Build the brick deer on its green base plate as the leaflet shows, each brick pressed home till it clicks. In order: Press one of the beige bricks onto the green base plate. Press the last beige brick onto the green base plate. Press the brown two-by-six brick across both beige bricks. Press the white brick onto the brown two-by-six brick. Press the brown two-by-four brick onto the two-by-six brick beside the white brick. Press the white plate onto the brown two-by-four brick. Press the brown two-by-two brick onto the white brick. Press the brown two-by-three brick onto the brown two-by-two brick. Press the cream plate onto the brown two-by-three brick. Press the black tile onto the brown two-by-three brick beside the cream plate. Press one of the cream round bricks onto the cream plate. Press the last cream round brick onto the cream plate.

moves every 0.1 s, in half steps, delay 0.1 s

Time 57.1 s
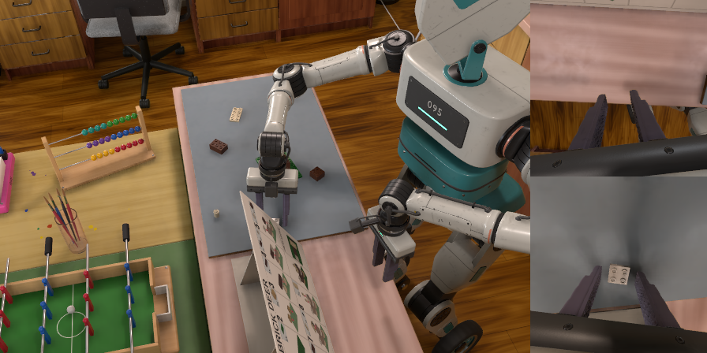C547 R495819501499599488599500489054e510761582 L559799446500600500463500593037e624720408

hold
R500500500
hold
R500500500500500500460
R500500500500500500460
R500500500500500500460
hold
R500500500500500500463
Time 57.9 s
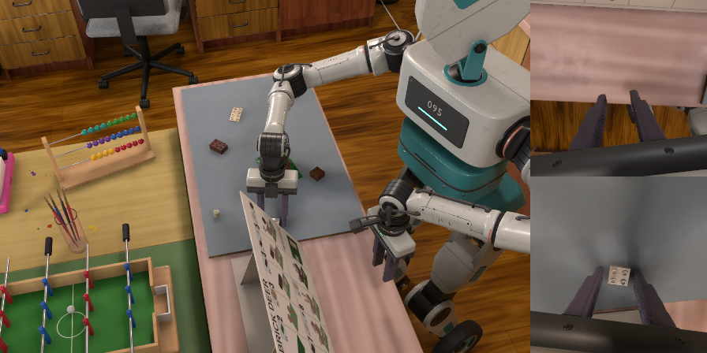C547 R495819501499599488599500489037e510761582 L559799446500600500463500593037e624720408

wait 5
R500498502
R503484508500498500500
R505468520500494500500
R511458545500484500500
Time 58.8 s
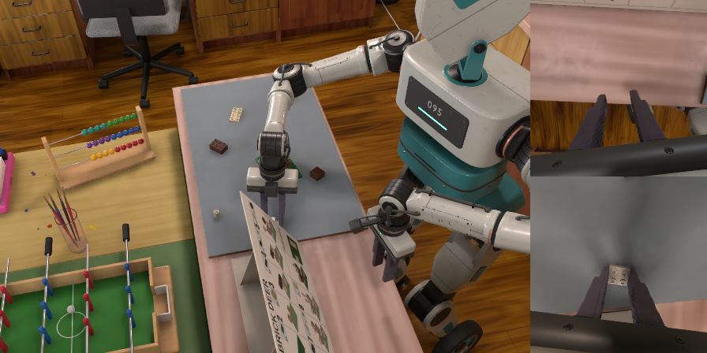C547 R495818502499599488599500490030e510761583 L559799446500600500463500593037e624720408

R515456569500474500500
R520454585502470498500
R523456591502468498500
R523458595502466498500
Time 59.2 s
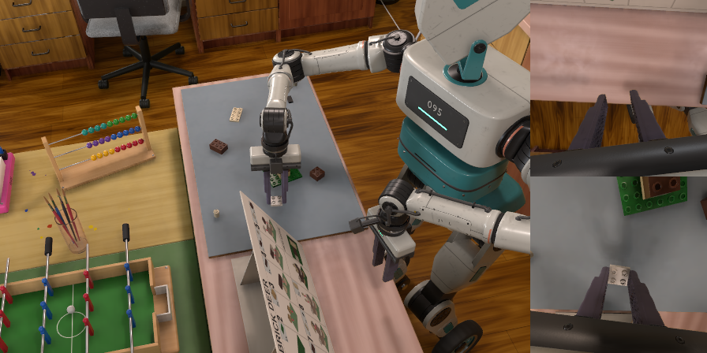C547 R498808515500599487600501507030e510756596 L559799446500600500463500593037e624720408

R523460595502466498500
R522468589502468498500
R520478577500472500500
R512498551500482500500
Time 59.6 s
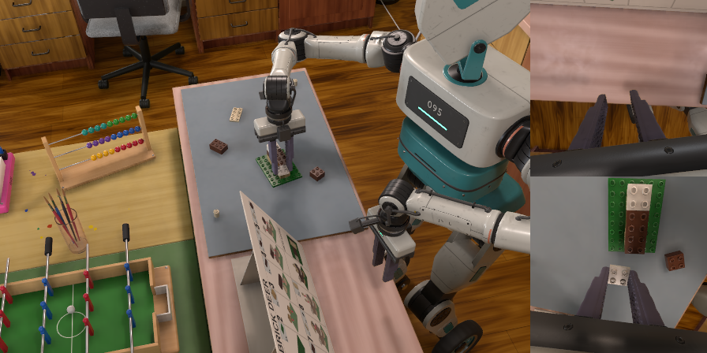C547 R503799535503599488595501531030e515752615 L559799446500600500463500593037e624720408

R506516526502492498500
R503516508
R500506502
hold
